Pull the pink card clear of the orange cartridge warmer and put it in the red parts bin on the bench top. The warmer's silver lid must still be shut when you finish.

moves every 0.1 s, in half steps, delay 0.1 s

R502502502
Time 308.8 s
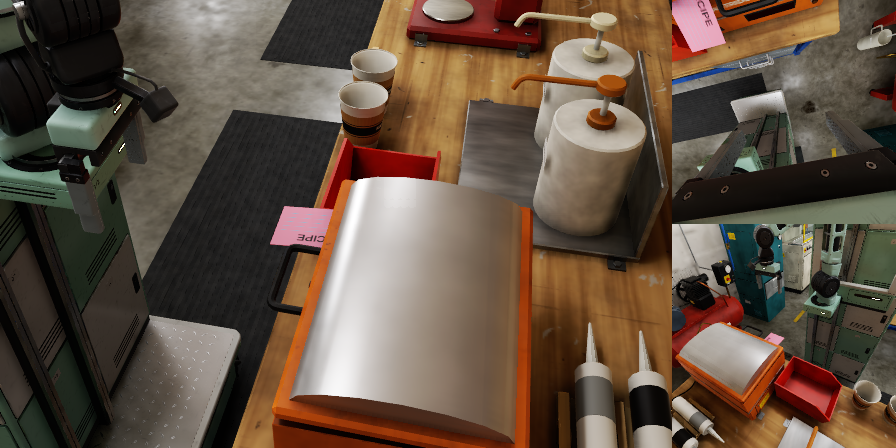C544 R443639407500600500481500402110e397547472

R512504504494498500500
R526506508486496500500
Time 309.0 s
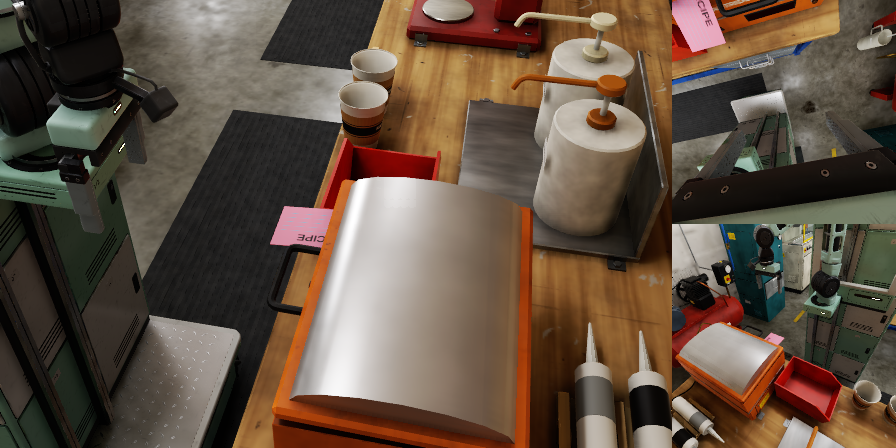C544 R443639407500600500481500402110e397547472

R544510515474492500500
R558514521466490499500
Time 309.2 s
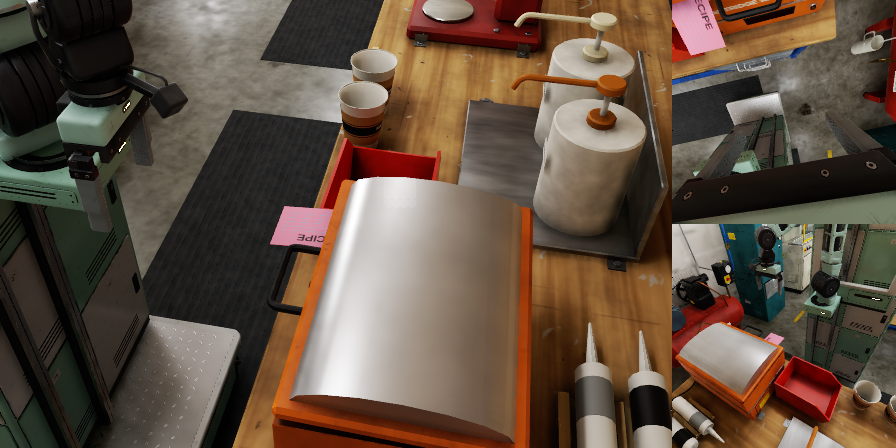C544 R446640408500600494482494402110e397548473

R569516529462488499500
R571518535462488499492
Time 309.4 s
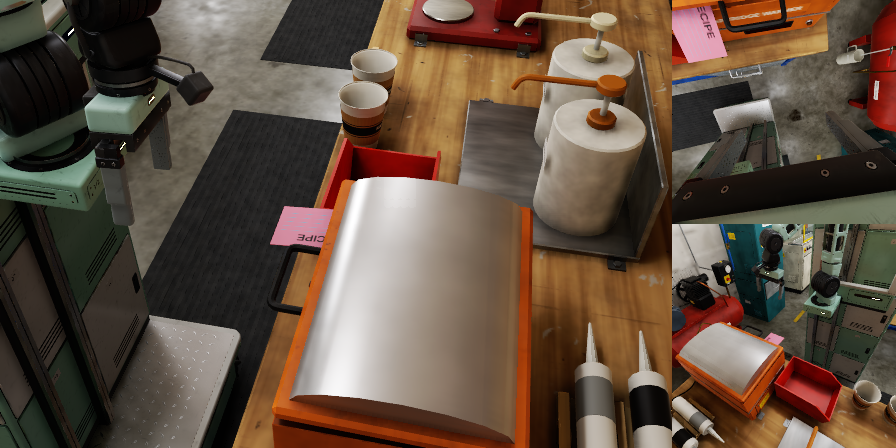C544 R452641410501598482486482403110e396548475

R573522543460486499500
R573524549460486499483
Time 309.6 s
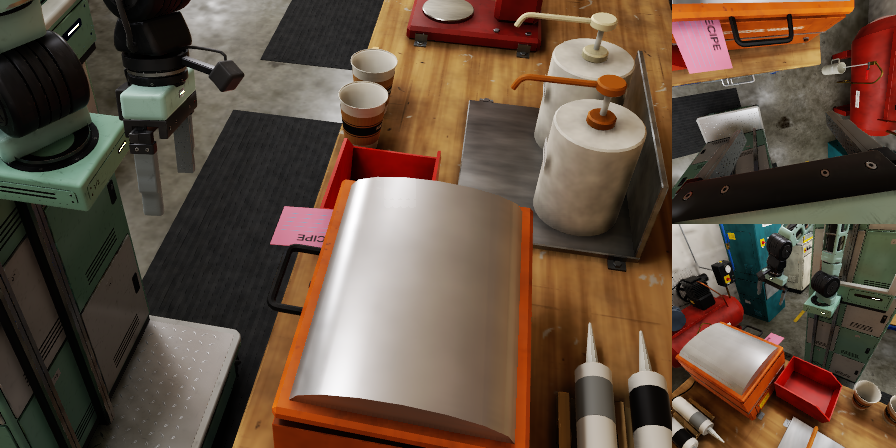C544 R460643415502594466491466406110e397548476

R573526557460486497500
R571530565462488499474
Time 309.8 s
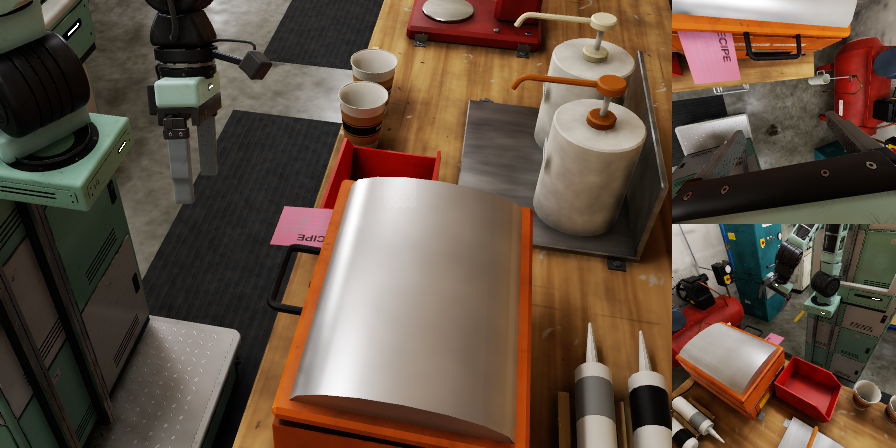C544 R467646420505588453496453412093e399548475

R563534571462488499500
R557536573462488499491
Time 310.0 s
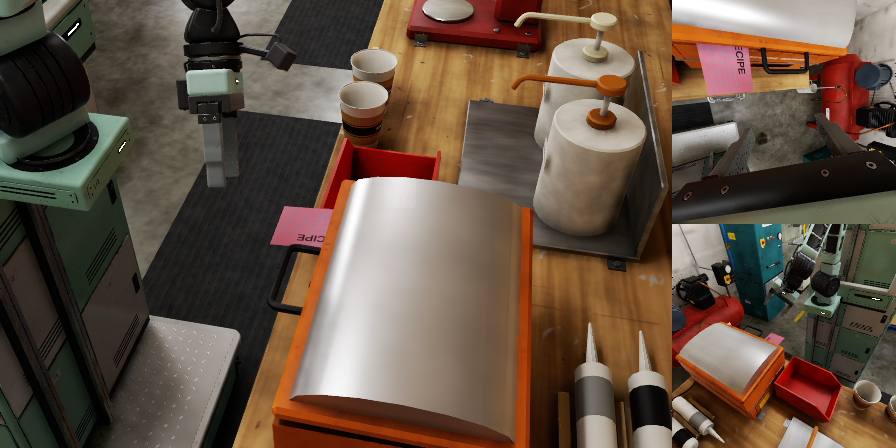C544 R472648425506583445498445417084e402548474

R549538577462488497500
R543538577462488497491
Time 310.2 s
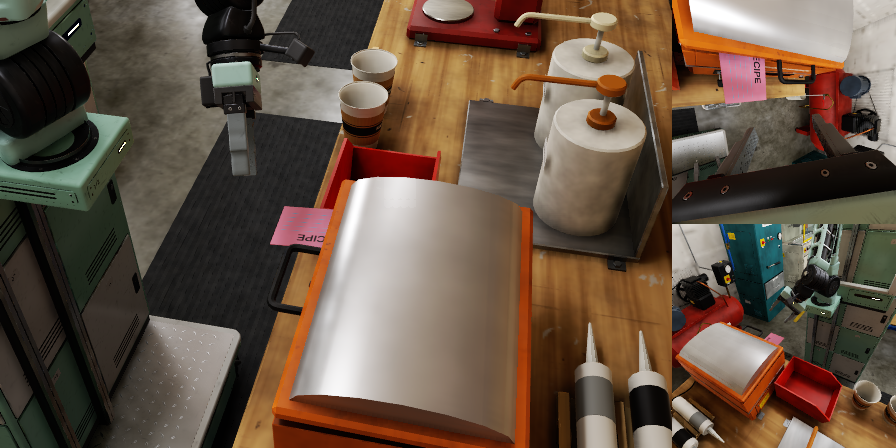C544 R477651432509575435502434425075e409548471

R531538575462488497500
R523538572462488497495
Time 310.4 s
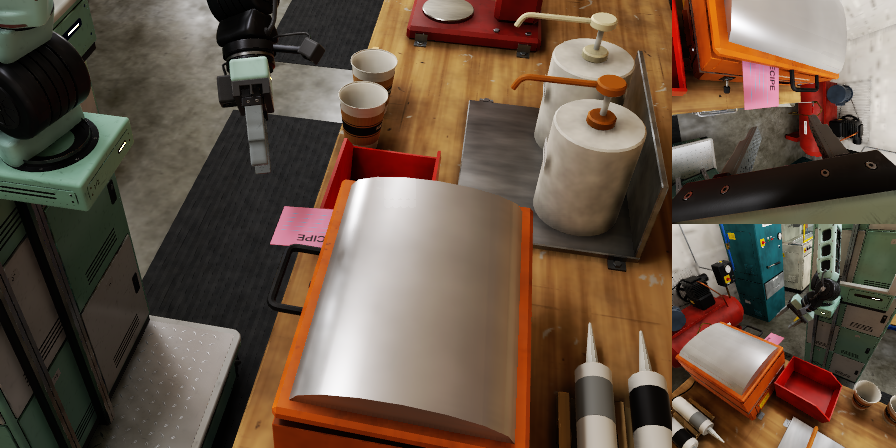C544 R482656442514563424505423437066e427552466

R517534568460486499500
R511528562460488499500
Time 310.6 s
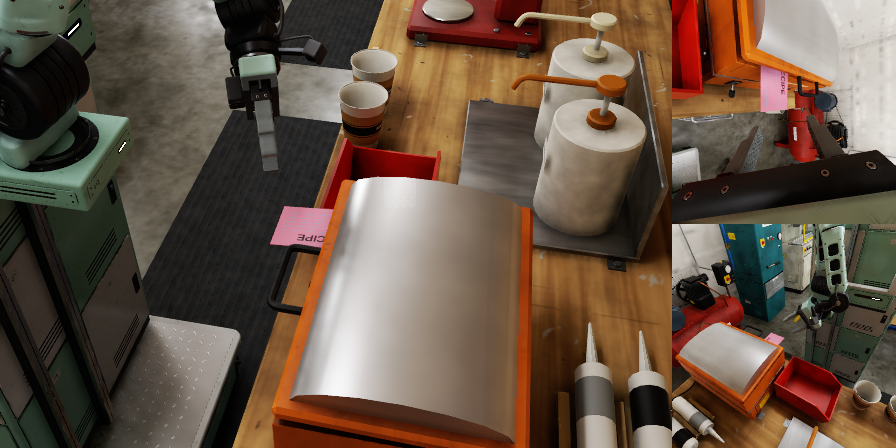C544 R483659447517555418506417445061e434554466

R507522552466490499500
R503516536474492498500
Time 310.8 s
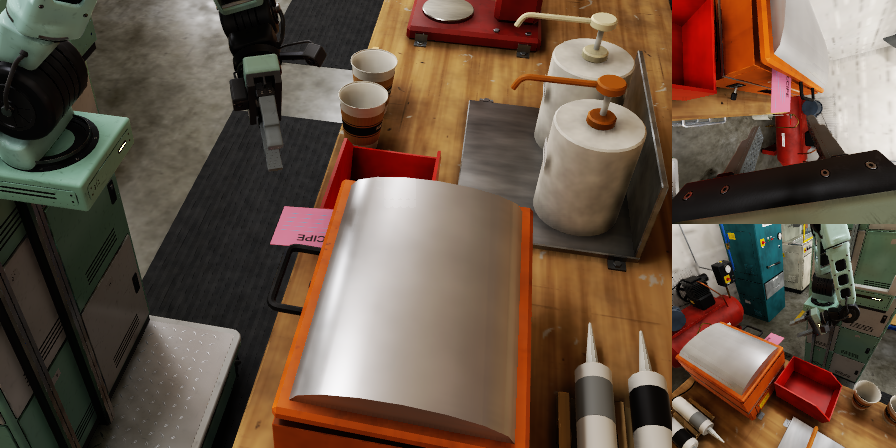C544 R484661453521543412508410457061e447560468

R502508520484494500500
R502504510
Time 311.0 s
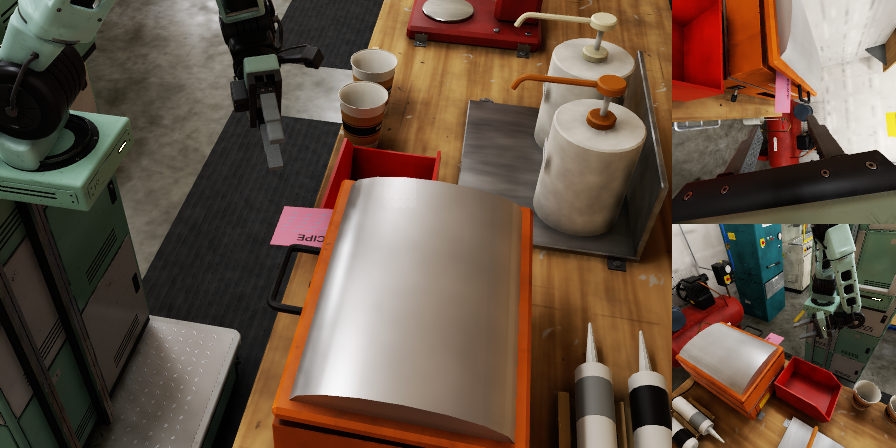C544 R484662456524536410508407465061e455565472

R502504504498500500500
hold
